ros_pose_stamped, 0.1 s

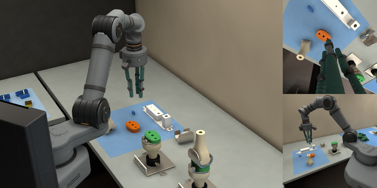R 594 0 170, -2 0 -100, 76 -65 -2, 29. Base. Camera -870 -928 1081, 75 46 -47, 50 -86 -5
pose: {position: {x: 0.5940, y: -0.0002, z: 0.1702}, orientation: {x: -0.908, y: -0.418, z: 0.009, w: 0.004}}
gripper: {position: 0.0295}
base: {forward: 0.0000, left: 0.0000, turn_left: 0.000}

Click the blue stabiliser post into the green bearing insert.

pose: {position: {x: 0.6299, y: 0.0310, z: 0.1532}, orientation: {x: -0.873, y: -0.488, z: 0.001, w: 0.003}}
base: {forward: -0.0001, left: -0.0002, turn_left: 0.000}
